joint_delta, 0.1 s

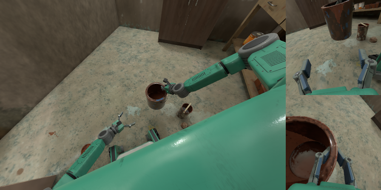R joints 76 53 45 106 -14 46 110, 496 -368 375, 74 5 -68, 21 -96 16, 8. L joints 7 14 128 68 -45 -19 54, 392 -21 266, 45 -84 -30, -88 -47 0, 116. Torso joints 16. Base. Head -22 57. Camera 107 -27 1005, 50 -20 -84, -38 -93 0

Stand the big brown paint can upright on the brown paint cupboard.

R504509502504498484507493 L500500499501499501500500 B501507483 E501500
